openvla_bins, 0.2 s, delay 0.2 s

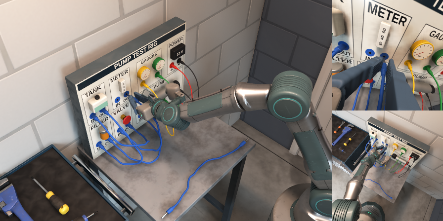R -114 -52 1357, -60 -30 75, 77 -49 41, 13. Base. Camera 2057, 0 -70 -71

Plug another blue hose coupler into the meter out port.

125 126 129 128 128 128 0 128 128 128
